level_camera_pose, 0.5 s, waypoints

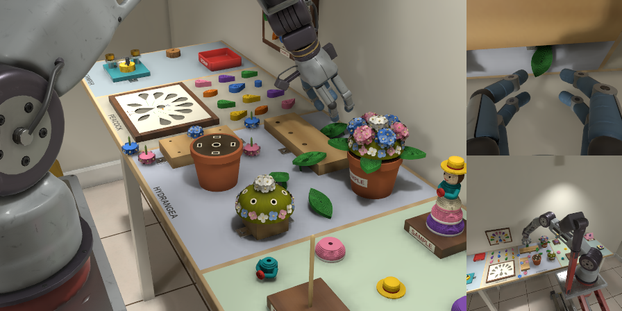R 200 512 1135, 42 89 19, -38 -2 93, 44, tips 18 -30 147, 18 30 147, -18 30 146, -18 -30 146. Base. Camera 585, -2 48 87, 100 4 0
R550628534542589519462498593044t500500500i500500500m500500500r500500500 B500500500

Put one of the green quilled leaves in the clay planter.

R552628535544588520458500591044
